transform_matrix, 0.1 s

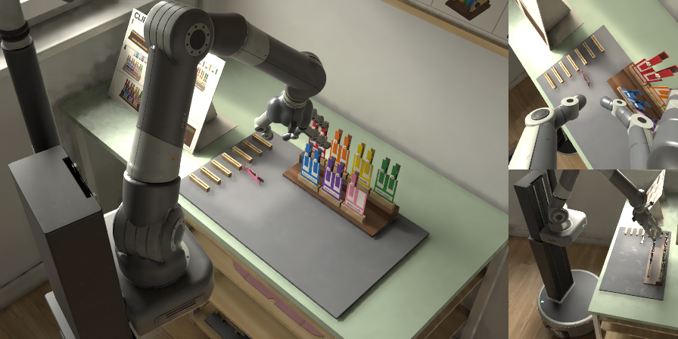R 529 230 213, 2 37 -93, 89 -44 -16, 23, tips 0 -24 176, 30 125 157, 0 22 178, -30 125 157. Base. Camera -231 -852 1361, 38 61 -69, 84 -54 0
matrix: 0.464 0.886 0.017 0.529 0.820 -0.437 0.370 0.230 0.335 -0.157 -0.929 0.213; gripper: 0.023; thumb: 0.000 -0.024 0.176; index: 0.030 0.125 0.157; middle: 0.000 0.022 0.178; ring: -0.030 0.125 0.157
base: 0.000 0.000 0.000

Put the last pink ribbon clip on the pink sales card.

matrix: 0.218 0.976 0.009 0.517 0.939 -0.212 0.272 0.250 0.267 -0.051 -0.962 0.194; ring: -0.030 0.124 0.157
